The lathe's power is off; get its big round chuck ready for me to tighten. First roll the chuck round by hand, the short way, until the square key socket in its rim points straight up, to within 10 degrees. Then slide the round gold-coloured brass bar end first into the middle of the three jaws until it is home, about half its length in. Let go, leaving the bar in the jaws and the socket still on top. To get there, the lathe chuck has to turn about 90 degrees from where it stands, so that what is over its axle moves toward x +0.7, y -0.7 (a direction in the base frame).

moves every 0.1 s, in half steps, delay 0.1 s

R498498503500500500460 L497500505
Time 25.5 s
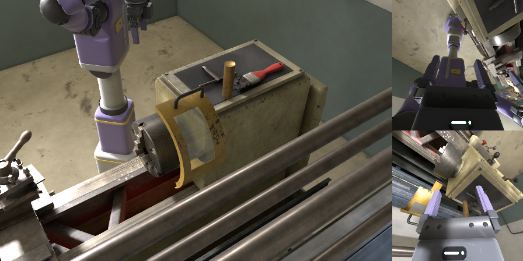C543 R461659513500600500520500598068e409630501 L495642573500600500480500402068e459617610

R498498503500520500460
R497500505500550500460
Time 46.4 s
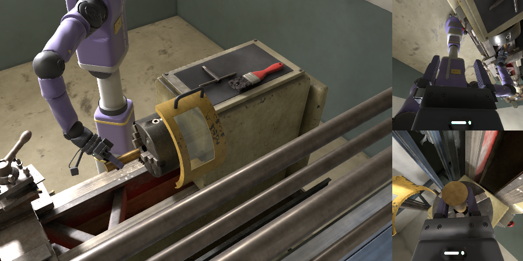C543 R442752469575560471462574556032e398668492 L495642572499600500480500402068e460617611

hold
hold
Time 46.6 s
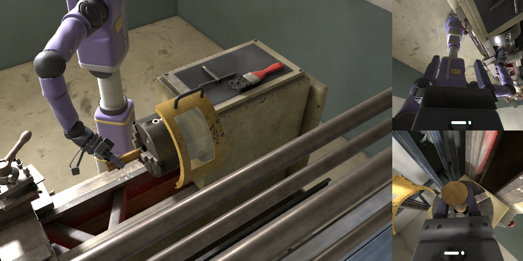C543 R443751469575560471462574556031e398668492 L496642573499600500480500402068e460617611

R497494505
hold
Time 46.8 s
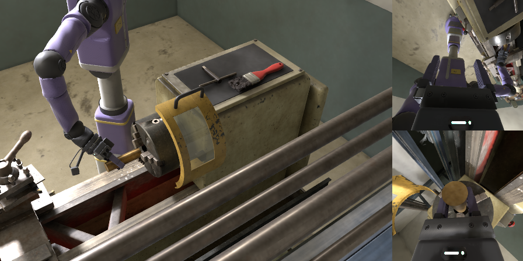C543 R442751469575560471462574556031e398668492 L495642572499600500480500402068e459617611

R507494511
R524494522
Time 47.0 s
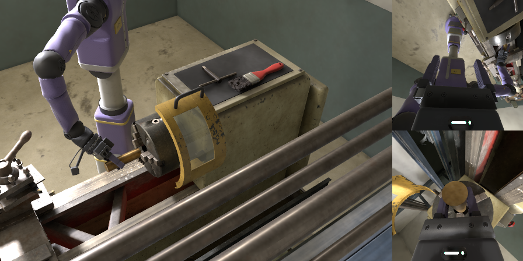C543 R442751470574560471462574556031e398668492 L495642572499600500480500402068e459617611

R536494529
R535494531
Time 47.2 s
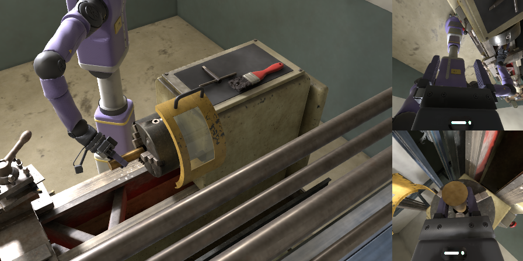C543 R446752472574560470462574556031e399668492 L495642572499600500480500402068e459617611

R530494527
R526494523
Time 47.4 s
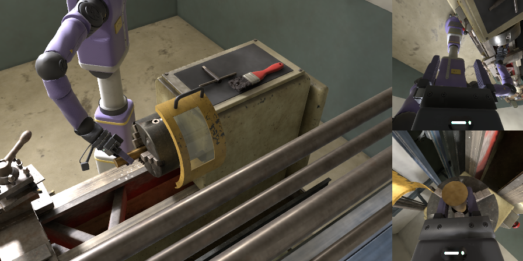C543 R451752475574560470462574555031e400669491 L495642573499600500480500402068e459617611

R519494519
R512492514
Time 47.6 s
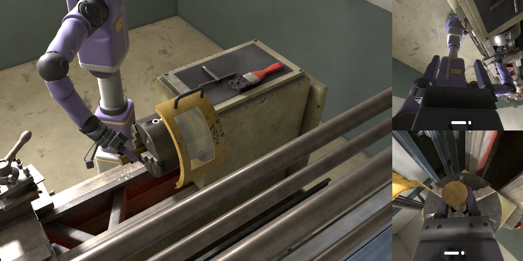C543 R453752476574560471462574556031e400669491 L495642572499600500480500402068e459617611

R507492511
hold
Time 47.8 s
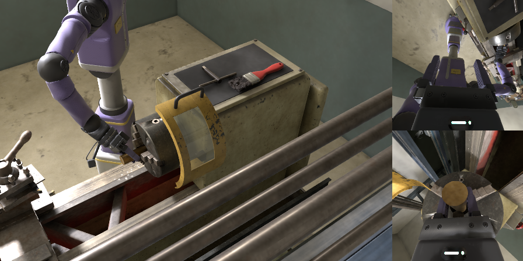C543 R454752477574560470462574556031e401670491 L495642572499600501480500402068e459617611

hold
hold
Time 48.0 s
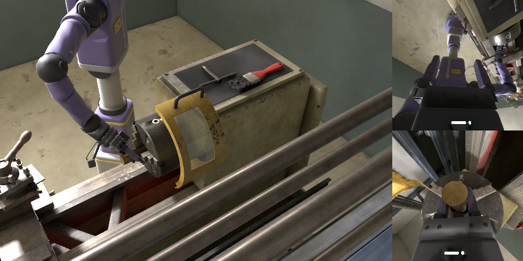C543 R454752477574560470462574556031e401670491 L495642572500600501480500402068e459617611

R503496507
R502502504500500500526
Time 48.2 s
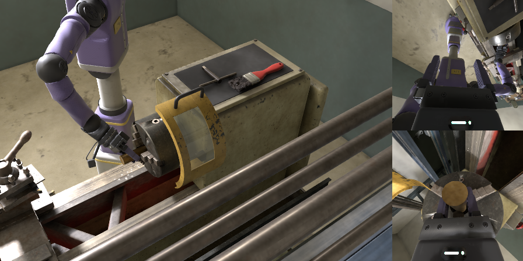C543 R454752477574560470462574556031e401670491 L495642572499600500480500402068e460617611

R501502503
hold
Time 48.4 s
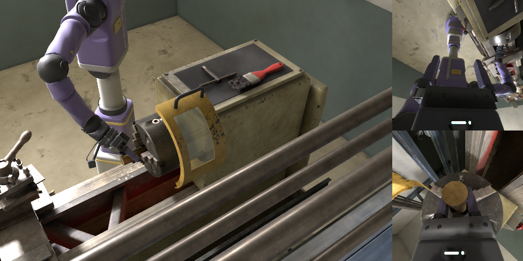C543 R454752477574560470462574555041e401670491 L495642573499600500480500402068e460617611

hold
R495500501
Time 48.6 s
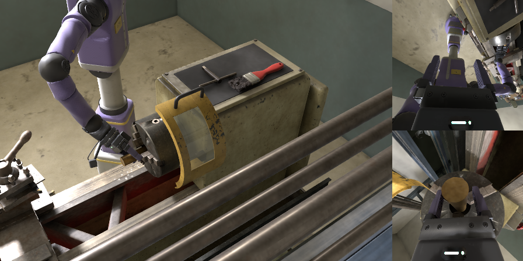C543 R455752477574560470462574556057e401670491 L496642573499600500480500402068e460617611

hold
R493496503498500499510
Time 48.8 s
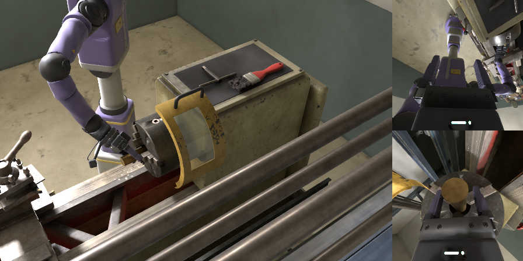C543 R454752477574560470463574556057e401670491 L495642573499600500480500402068e460617611

R483486509
R466472517500500500500 L498500508
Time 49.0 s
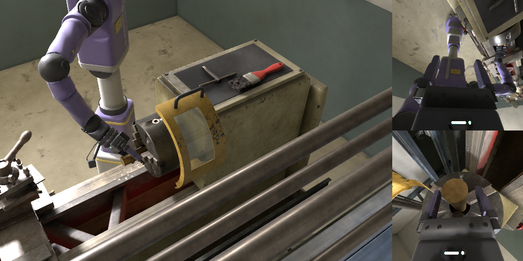C543 R453752477575560470463575555067e401670491 L495642572499600501480500402068e459617611

R448456525
R433446530
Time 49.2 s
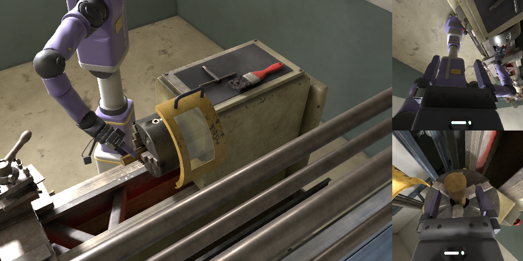C543 R447746480574560470463574556067e396664492 L495642573499600500480500402068e459617611

R433446530
R441452528
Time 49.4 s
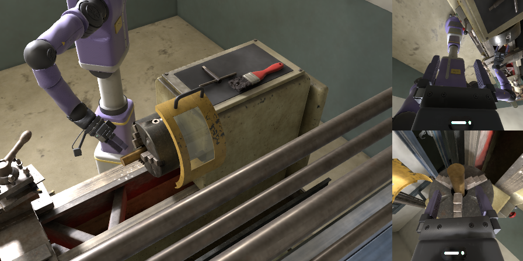C543 R441742482574560470463574556067e393661493 L495642573499600500480500402068e459617611

R460466520
R477480512
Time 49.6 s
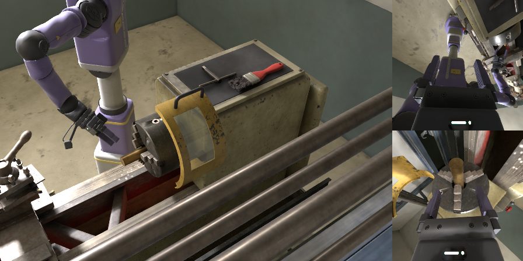C543 R435737485574560470463574556067e388653496 L495642573499600500480500402068e460617611

R490490505
R495496504
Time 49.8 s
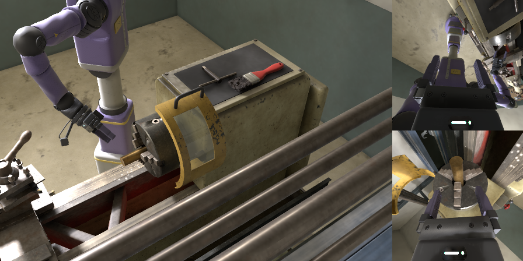C543 R434736485574560470463574556067e388653497 L495642573499600500480500402068e460617610

hold
hold
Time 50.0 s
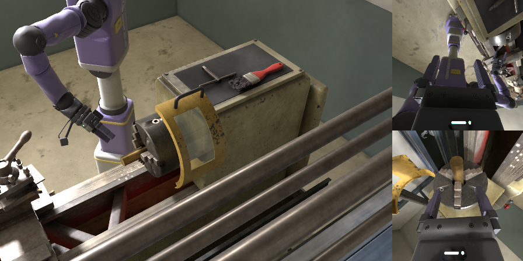C543 R434736485574560470463574556067e388652497 L495642573499600500480500402068e460617610

hold
hold
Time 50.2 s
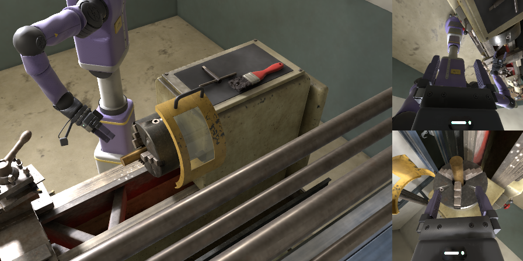C543 R434736485574560470463574556067e388652497 L495642573499600500480500402068e460617611

R499500502
hold
hold
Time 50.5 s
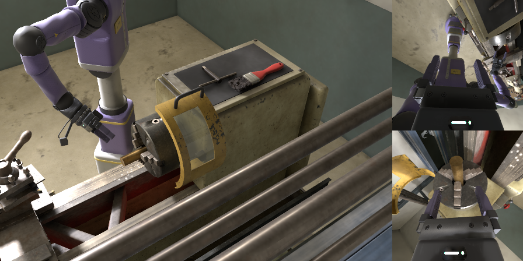C543 R434736485574560470463574556067e388652497 L495642573499600500480500402068e460617611

hold
hold
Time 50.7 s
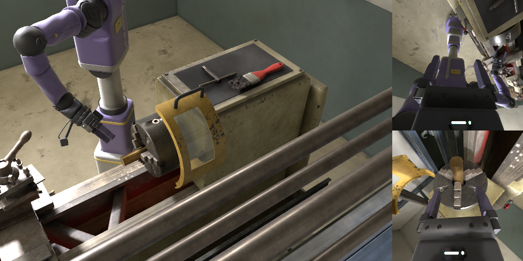C543 R434736485574560470463574556067e388652497 L495642573499600500480500402068e460617611

hold
hold
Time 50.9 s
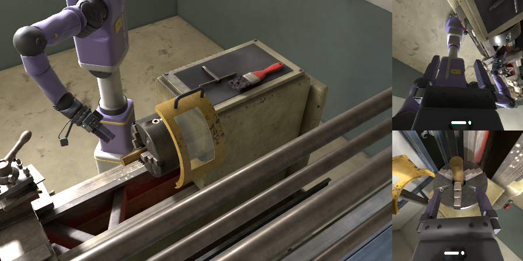C543 R434736485574560470463574556067e388652497 L495642573499600500480500402068e460617611

hold
hold
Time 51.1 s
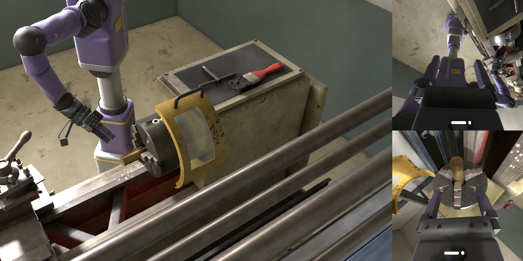C543 R434736485574560470463574556067e388652497 L495642573499600500480500402068e460617611

hold
